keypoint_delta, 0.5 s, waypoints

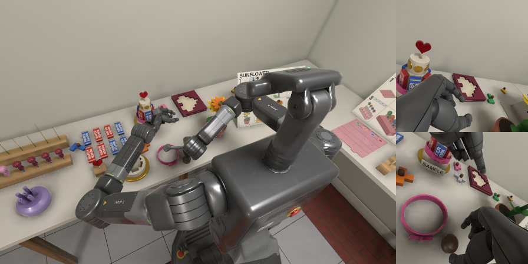R 19 827 557, 0 100 0, -6 0 100, 35, tips 15 12 124, 15 81 125, 6 44 74, -10 40 66, -21 39 59. L -49 732 704, 79 46 41, 46 0 -89, 15, tips 15 -26 125, 15 -68 126, 6 -44 74, -10 -40 66, -21 -39 59. Base. Camera 886, 7 76 64, 100 -8 0

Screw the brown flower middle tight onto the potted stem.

R500534500500500504500500495t500500499i500500500m500500500r500500500l500500500 L500500500498500504502500496t500500500i500500500m500500500r500500500l500500500 B500500500
